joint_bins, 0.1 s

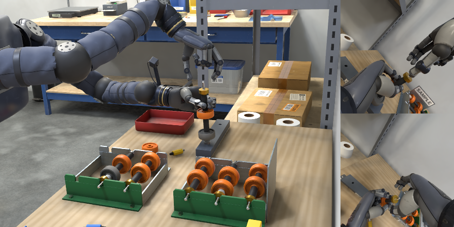R joints 90 -8 -67 57 39 -92 55, 665 87 223, 7 -9 -99, 100 -2 7, 52, tips 15 13 124, 24 80 125, 6 81 125, -10 40 66, -21 39 60. L joints 40 30 -49 99 -14 -36 147, 682 64 147, 59 -80 -9, -81 -59 -1, 4, tips 15 -32 125, 24 -50 126, 6 -52 124, -10 -40 66, -21 -40 59. Torso joints 626. Base. Camera 805 -1070 523, -19 92 -33, 98 18 -4

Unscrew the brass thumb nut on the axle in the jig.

128 128 128 128 128 128 128 138 128 128 128 128 128 128 128 128 128 128 128 128 128 128 128 126 128 130 128 126 130 129 0 130 120 120 126 132 125 127 132 125 128 128 128 128 128 128 128 128 128 128
